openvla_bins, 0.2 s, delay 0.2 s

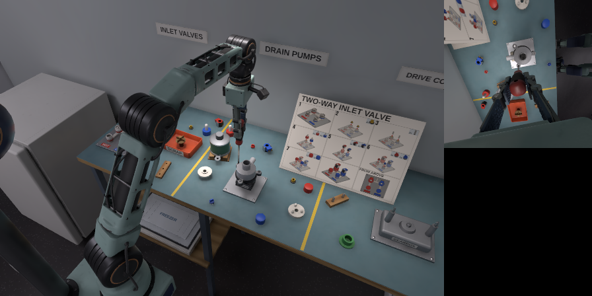R 60 -64 992, 4 73 68, -38 64 -67, 31. Base. Camera 868, -2 -74 -68

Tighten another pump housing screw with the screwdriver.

127 128 128 130 191 185 0 128 128 128
